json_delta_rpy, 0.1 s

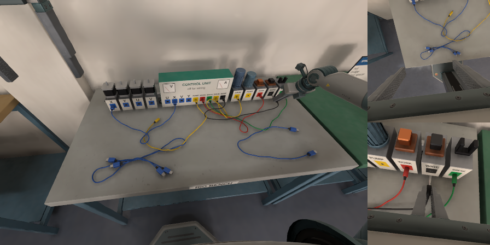R 710 -609 52, 50 0 -86, -1 -100 0, 12. L 455 255 423, 0 0 -100, 0 -100 0, 128. Base. Camera 132 -10 591, 65 -8 -75, -12 -99 0

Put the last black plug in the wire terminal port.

{"right": {"position": {"x": 2.2, "y": -0.3, "z": -1.4}, "rotation": {"roll": 0.0, "pitch": -0.4, "yaw": 0.0}, "grip": 0.00}}
